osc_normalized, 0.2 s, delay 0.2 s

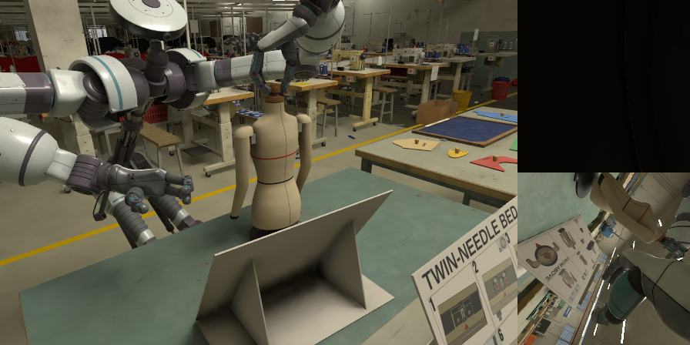R 601 -422 264, 91 -42 3, 42 91 0, 71, tips 22 12 153, 30 103 154, 6 103 154. L 660 -55 456, 0 -1 -100, 80 61 -1, 24, tips 21 -36 153, 30 -81 155, 6 -79 153. Base. Camera 1141 -865 593, -52 77 -38, 84 54 -3

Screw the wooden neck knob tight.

[0.000, 0.000, 0.000, 0.000, 0.000, 0.000, -0.19, 0.000, 0.000, 0.000, 0.000, 0.000, 0.000, 0.000, 0.000, 0.000, 0.001, 0.002, -0.001, -0.002, -0.009, -0.006, 0.85, 0.004, -0.006, -0.001, 0.004, 0.011, -0.004, 0.000, 0.000, 0.000, 0.000, 0.000, 0.000]
